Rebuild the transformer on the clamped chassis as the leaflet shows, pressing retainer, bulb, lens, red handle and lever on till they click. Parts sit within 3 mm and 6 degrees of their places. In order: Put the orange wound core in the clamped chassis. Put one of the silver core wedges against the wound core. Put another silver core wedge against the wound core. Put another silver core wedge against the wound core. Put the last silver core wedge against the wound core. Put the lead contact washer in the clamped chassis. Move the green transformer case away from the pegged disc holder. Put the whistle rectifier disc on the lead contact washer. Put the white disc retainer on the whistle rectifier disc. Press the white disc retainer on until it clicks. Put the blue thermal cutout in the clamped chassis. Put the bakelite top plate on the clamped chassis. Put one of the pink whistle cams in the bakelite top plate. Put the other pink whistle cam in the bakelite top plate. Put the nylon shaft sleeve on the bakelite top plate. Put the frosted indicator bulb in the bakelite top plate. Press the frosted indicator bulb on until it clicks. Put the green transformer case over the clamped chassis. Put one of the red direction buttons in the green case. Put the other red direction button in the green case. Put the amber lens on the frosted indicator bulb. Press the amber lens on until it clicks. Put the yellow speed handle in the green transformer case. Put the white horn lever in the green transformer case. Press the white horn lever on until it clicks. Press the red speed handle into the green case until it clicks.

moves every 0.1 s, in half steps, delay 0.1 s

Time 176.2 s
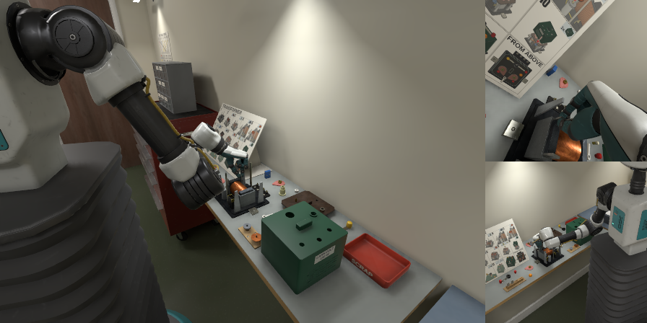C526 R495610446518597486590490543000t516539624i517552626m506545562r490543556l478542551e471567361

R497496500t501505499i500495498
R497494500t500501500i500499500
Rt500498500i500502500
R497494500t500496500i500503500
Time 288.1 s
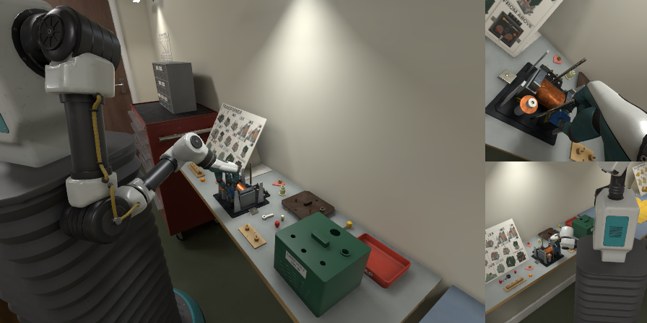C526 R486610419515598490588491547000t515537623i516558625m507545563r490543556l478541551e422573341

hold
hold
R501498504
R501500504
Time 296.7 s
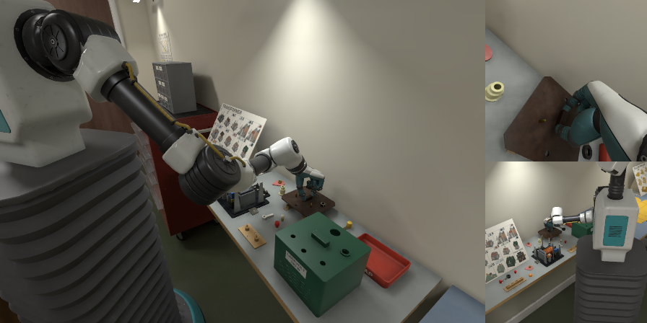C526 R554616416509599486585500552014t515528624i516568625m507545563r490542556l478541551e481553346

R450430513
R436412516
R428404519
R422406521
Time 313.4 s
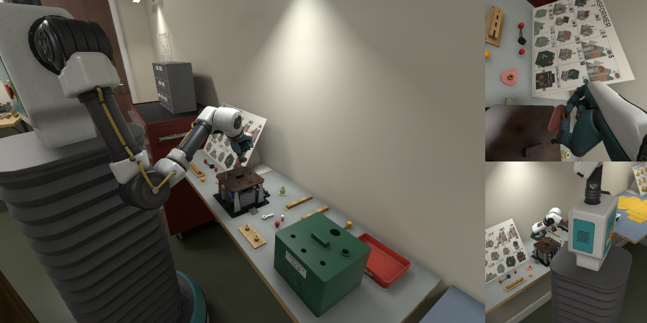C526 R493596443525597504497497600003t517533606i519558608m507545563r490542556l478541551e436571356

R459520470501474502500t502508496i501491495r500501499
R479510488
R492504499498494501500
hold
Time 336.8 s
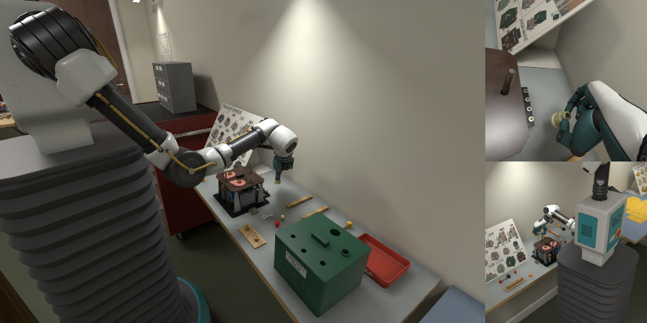C526 R530608439500600501519499598004t518533607i518559608m506545564r490543556l478541551e458565377

R438394500502488503500i502492496
R431414500502484503500t501507496i502491495
R424444500502480503500t502508496i502490495
R424472500502478503500
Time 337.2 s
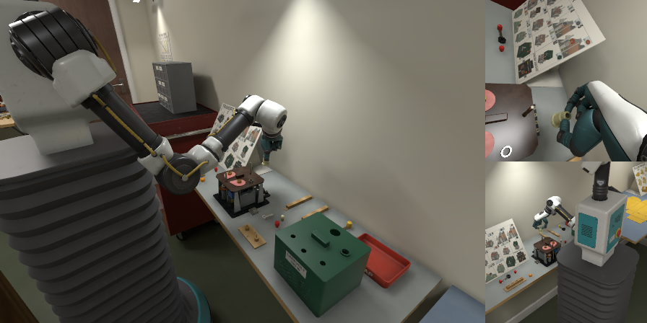C526 R518589439500600502511498599004t517533606i519559608m506545563r490543556l478541551e455567374

R438492500502482503500t501508496
R460502502502488503500
R481502501
hold
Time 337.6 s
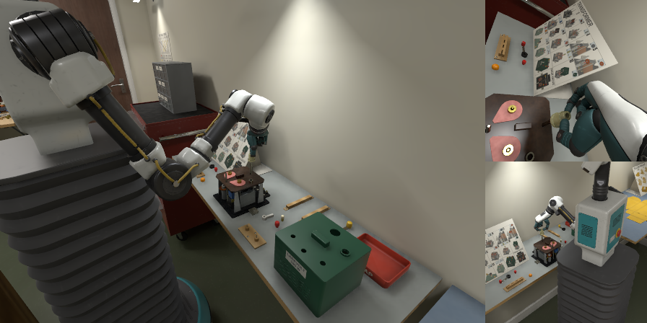C526 R506586439498600504500496600004t518533606i519559608m506545563r490543556l478541551e450570373

hold
hold
hold
R498500501
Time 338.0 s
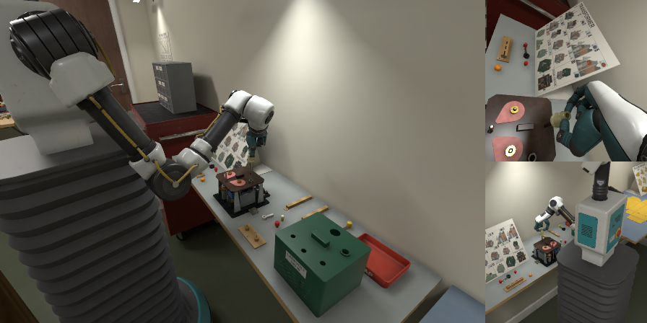C526 R505586439497600504499496600004t518533606i519559608m506545563r490543556l478541551e449570373

R497504502500498497500
R497508502
R497510502500500497500
R498510501
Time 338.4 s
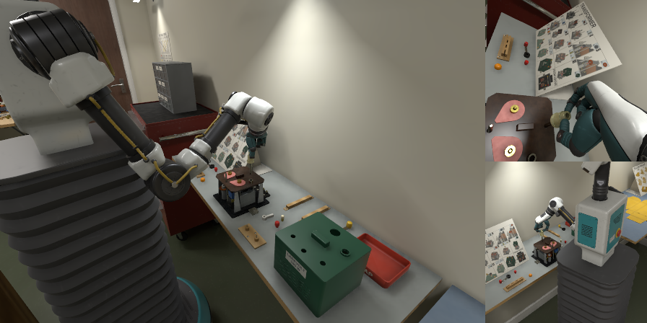C526 R505588439498600504498496600004t518533606i519559608m506545563r490543556l478541551e449570373

R498510501
R498508501
R498508501
R497510500
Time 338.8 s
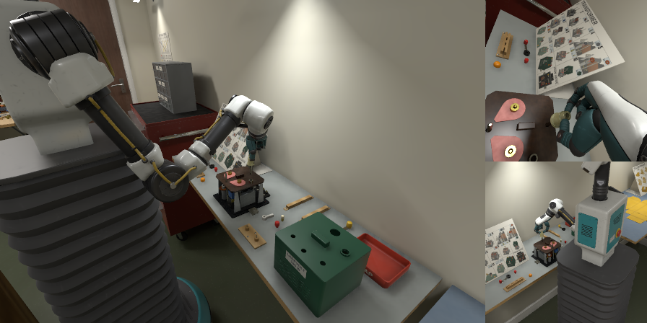C526 R506590439499600504498495600004t518533606i519559608m506545563r490543556l478541551e448571372

R497510500
R496510501
R498508501
R498508501
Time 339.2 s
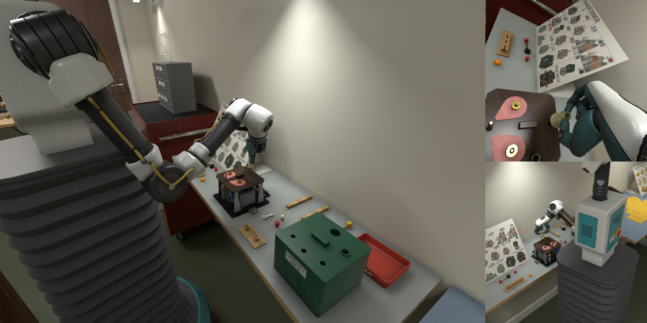C526 R505593439499600504498496600004t518533606i519559608m506545563r490543556l478541551e447571372

R498508501t501506497i501493496r499501499l500501499
R496510501t501504498i500494497
R498510501
R498508501t501503498i501495497
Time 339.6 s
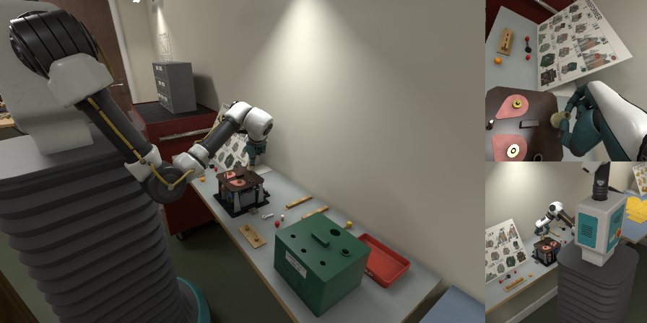C526 R505595439499600504498496600004t518533606i518559608m506545563r490543555l478542551e446571372

R498508501i501495497r500500501l501499501
R497510500
R497510500m500500501
R497508500
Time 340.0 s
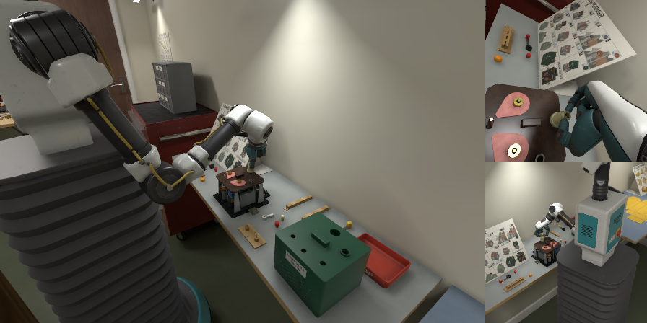C526 R505598439499600504498496600004t519533606i518559608m506545563r490543556l478541551e446572372

R498508501
R498510501t499502499
R497510502
R496506501
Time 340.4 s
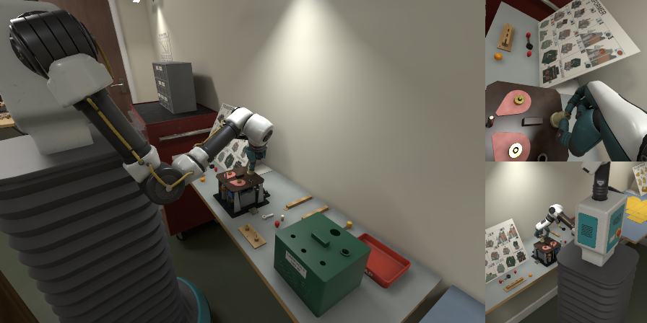C526 R505601439499600504498495600004t519533606i518559608m506545564r490543556l478541551e445572372

R497500500
Rt499503499i501494497
Rt499504498i501493496
Rt500505498i502492496m500500499
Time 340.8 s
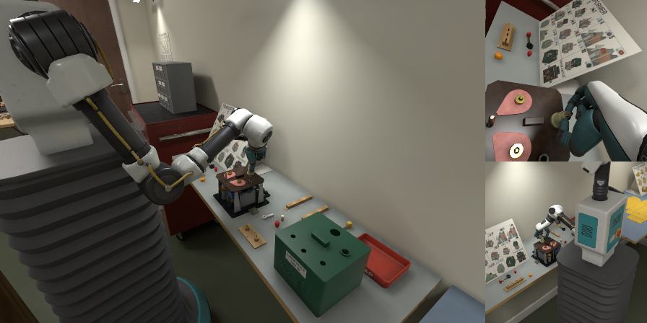C526 R505601439499600505498495600004t518533606i518559608m506545564r490543556l478541551e445572371

Rt500503499i501496498
R497494500t500501500i500499500m500500501
R497492500t500498500i499502500m500500501
Rt500496500i499504500
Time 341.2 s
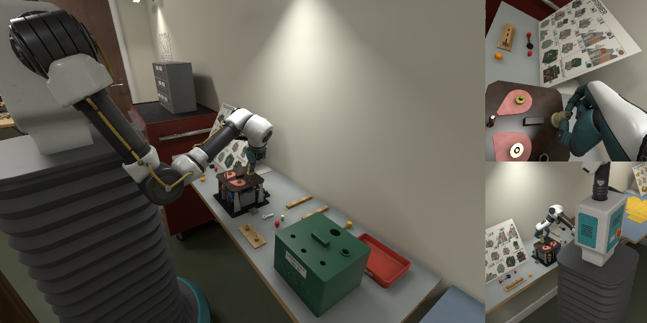C526 R505600439499600504498496600005t519532606i518560608m506545564r490543556l478541551e445572371

R498492501t500495500
R498488501t500497500i500504500
R504480499500498500500t499500500m500499505r500499502l500499504
R517472496499492498500m500500506r500497504l500499503
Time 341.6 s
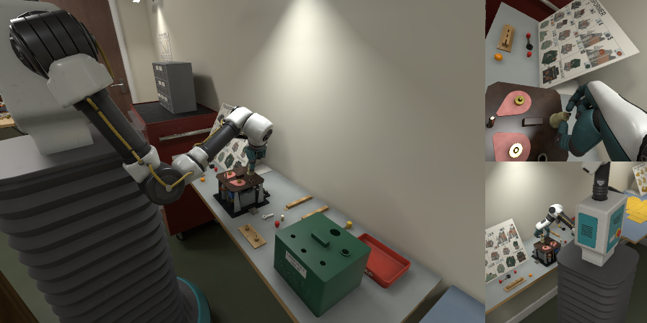C526 R506598439499600504498496600012t518528606i518565608m506544565r490543557l478541552e446571371

R536472489497486500500m500500506r500496505l501497504
R556482475496478498500m500499505r500498504l501498503
R564500459496478498500m500499504r500499503l501499503
R559522441497480500500r500500502
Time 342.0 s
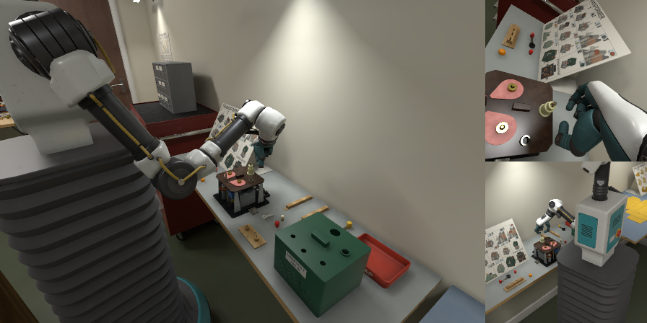C526 R516596434499600502485498599010t518529606i518565608m506543573r490539563l479538557e458566369

R548540429497486500500r500500502l500500502
R541550419499490498500m500500501
R537554417499490498500r500501502l500501501
R537558417499490498500
